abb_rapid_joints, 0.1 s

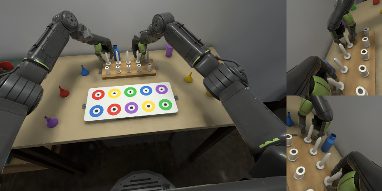R joints 71 12 -53 54 62 -66 -2, 662 -41 50, -7 10 -99, 82 57 0, 16, tips 15 25 125, 15 68 126, 6 44 74, -10 40 66, -21 39 60. L joints 73 16 -48 45 75 -73 -30, 659 110 56, -10 -7 -99, -65 76 1, 15, tips 15 -26 124, 15 -67 125, 6 -43 74, -10 -40 66, -21 -39 60. Torso joints 344. Base. Camera 98 -7 484, 60 -6 -80, -10 -99 0
T_ROB_R: MoveAbsJ [70.6,11.9,-52.8,54.1,62.4,-66.2,-1.9], vmax, fine, tool0;
T_ROB_R: g_MoveTo 15.7;
T_ROB_R: Set_thumb [14.7,25.2,124.8];
T_ROB_R: Set_index [14.9,68.1,125.6];
T_ROB_R: Set_middle [6.2,43.6,74.0];
T_ROB_R: Set_ring [-9.8,40.2,66.0];
T_ROB_R: Set_little [-21.4,39.2,59.6];
T_ROB_L: MoveAbsJ [72.7,15.6,-47.8,44.5,75.3,-73.3,-30.1], vmax, fine, tool0;
T_ROB_L: g_MoveTo 14.6;
T_ROB_L: Set_thumb [14.9,-25.6,124.0];
T_ROB_L: Set_index [15.4,-67.1,125.3];
T_ROB_L: Set_middle [6.3,-43.4,74.0];
T_ROB_L: Set_ring [-9.5,-40.4,66.2];
T_ROB_L: Set_little [-21.3,-39.3,59.6];
Set_torso [344.1];
Set_base [0.0,0.0,0.0];

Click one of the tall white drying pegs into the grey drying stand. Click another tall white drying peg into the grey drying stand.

T_ROB_R: MoveAbsJ [70.3,11.7,-52.9,53.7,62.3,-65.7,-2.1], vmax, fine, tool0;
T_ROB_R: g_MoveTo 12.0;
T_ROB_R: Set_thumb [14.7,30.2,124.8];
T_ROB_R: Set_index [14.9,65.1,125.6];
T_ROB_R: Set_middle [6.2,43.5,74.0];
T_ROB_R: Set_little [-21.2,39.2,59.7];
T_ROB_L: MoveAbsJ [71.8,15.9,-47.7,45.3,75.1,-72.5,-30.3], vmax, fine, tool0;
T_ROB_L: g_MoveTo 13.0;
T_ROB_L: Set_thumb [14.9,-27.6,124.0];
T_ROB_L: Set_index [15.4,-65.1,125.3];
T_ROB_L: Set_middle [6.2,-43.4,74.0];
T_ROB_L: Set_little [-21.1,-39.3,59.7];
Set_base [-0.1,0.2,0.0];
